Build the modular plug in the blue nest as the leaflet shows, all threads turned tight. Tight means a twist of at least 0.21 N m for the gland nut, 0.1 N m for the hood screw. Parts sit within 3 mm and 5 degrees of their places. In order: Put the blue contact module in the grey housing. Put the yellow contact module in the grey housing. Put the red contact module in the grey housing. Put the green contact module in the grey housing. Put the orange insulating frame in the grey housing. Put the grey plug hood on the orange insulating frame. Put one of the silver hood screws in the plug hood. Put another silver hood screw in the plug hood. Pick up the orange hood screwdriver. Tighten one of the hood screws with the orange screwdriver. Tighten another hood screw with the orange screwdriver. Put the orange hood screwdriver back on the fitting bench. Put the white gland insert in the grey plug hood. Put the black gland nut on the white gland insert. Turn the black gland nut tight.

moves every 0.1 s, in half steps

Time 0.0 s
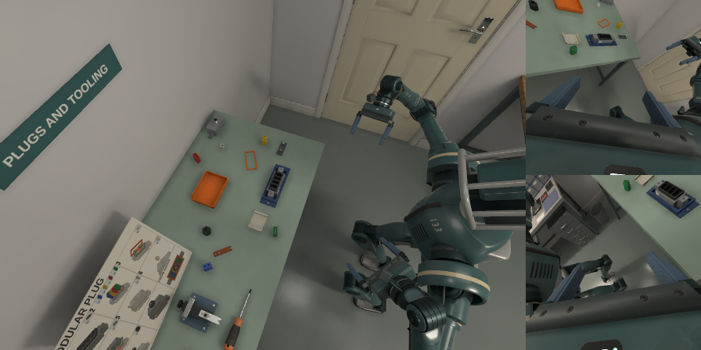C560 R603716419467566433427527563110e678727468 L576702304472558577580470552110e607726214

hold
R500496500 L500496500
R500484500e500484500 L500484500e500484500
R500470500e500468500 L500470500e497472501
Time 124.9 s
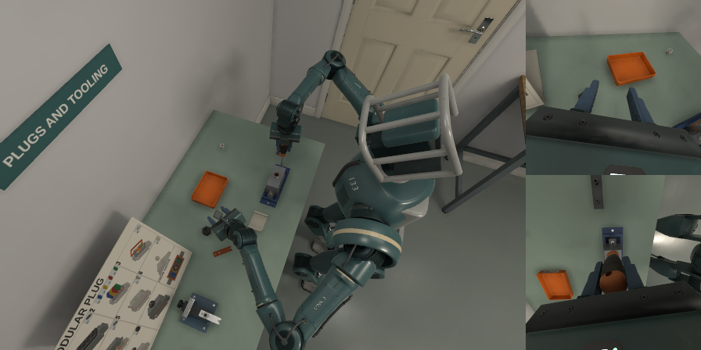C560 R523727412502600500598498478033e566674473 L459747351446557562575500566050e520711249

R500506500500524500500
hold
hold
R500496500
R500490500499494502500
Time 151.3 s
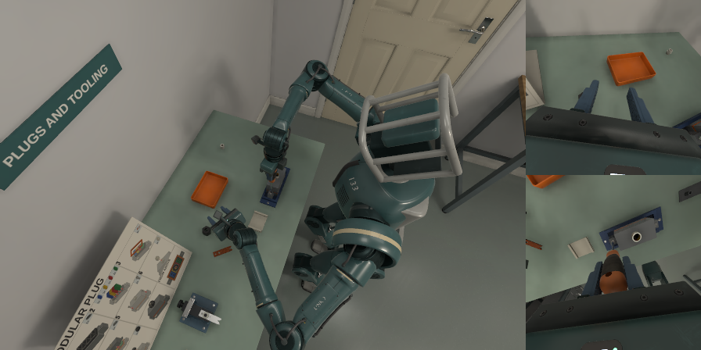C560 R512726382501600498557501582033e546667449 L459747351446557562575500566050e520711249

R501508503503606499500
R501506503501608498500
R499508502501608498500e507474492
R499508502503600499500
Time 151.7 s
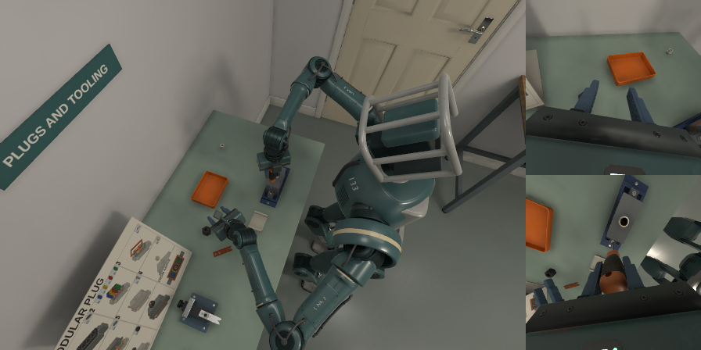C560 R512726381502600497598499518033e547662448 L459747351446557562575500566050e520711249

R499506502503564499500
hold
R501506503
hold
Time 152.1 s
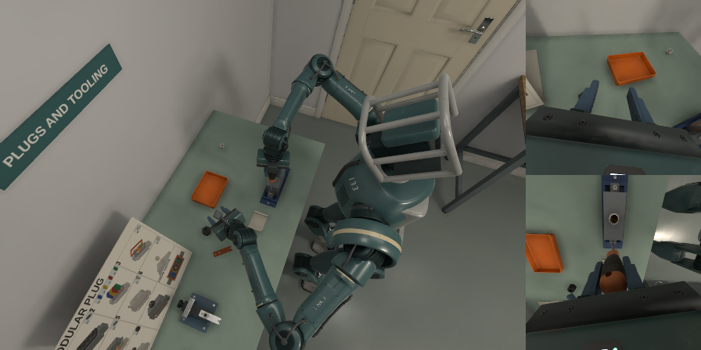C560 R512726381502600497600498490033e548660447 L459747351446557562575500566050e520711249

hold
R500498500
R499490496502494501500
R499490496502458501500
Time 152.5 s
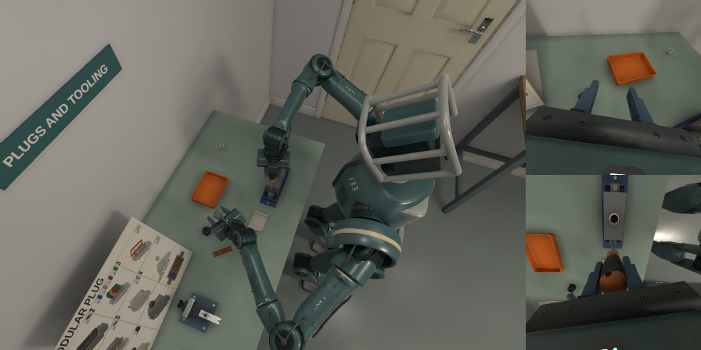C560 R512726381501600498600498492033e548659447 L459748351446557562575500566050e520711249

R501494498500418500500
R500500500500398500500
R499500502500394500500
R500500500500394500500
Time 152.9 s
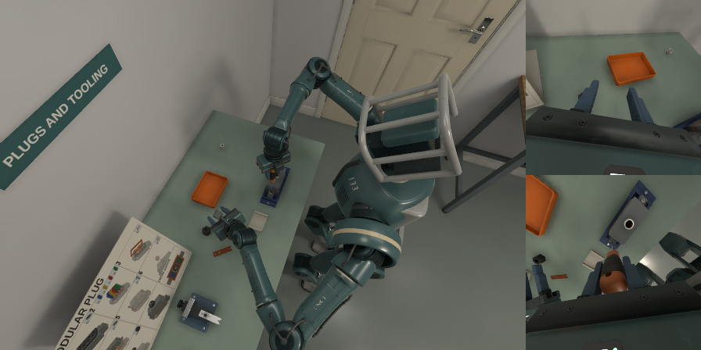C560 R512725381502600498582499557033e546664447 L459747351446557562575500566050e520711249

R500500500500394500500
R500500500500394500500
R500500500500394500500
R500500500500396500500
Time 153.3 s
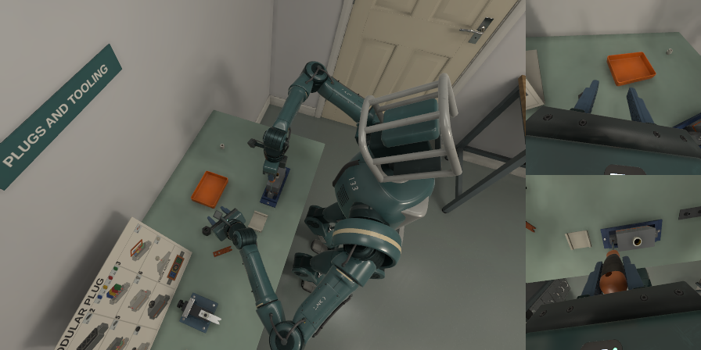C560 R512725381501600499518501598033e545668448 L459747351446557562575500566050e520711249

R500500500500396500500
R500498500500394500500
R500498500500394500500
R500500500500394500500
